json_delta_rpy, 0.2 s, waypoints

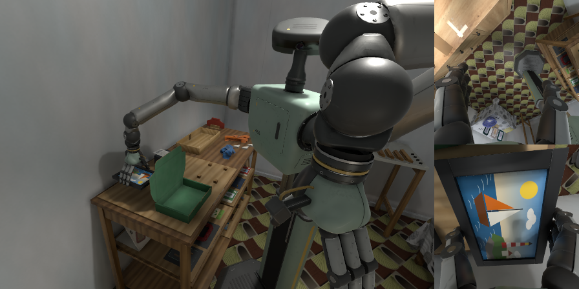R 590 -440 138, 1 0 -100, 76 66 0, 126, tips 0 -84 140, 23 81 142, 0 81 142, -23 81 142. L 367 445 523, 0 0 -100, 0 -100 0, 126, tips 0 76 145, 23 -74 147, 0 -74 147, -23 -74 147. Base. Camera 587 588 798, -36 -83 -43, -93 37 6

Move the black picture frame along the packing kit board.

{"right": {"position": {"x": 0.0, "y": 0.1, "z": 0.7}, "thumb": {"thumb_x": 0.0, "thumb_y": 23.2, "thumb_z": 8.5}, "index": {"index_x": 0.0, "index_y": -12.0, "index_z": 4.6}, "middle": {"middle_x": 0.0, "middle_y": -11.9, "middle_z": 4.6}, "ring": {"ring_x": 0.0, "ring_y": -11.9, "ring_z": 4.6}}, "left": {"position": {"x": -0.2, "y": 0.6, "z": -0.2}, "rotation": {"roll": 0.0, "pitch": -0.1, "yaw": 0.0}}, "base": {"forward": -0.1, "left": -0.2, "turn_left": -0.4}}
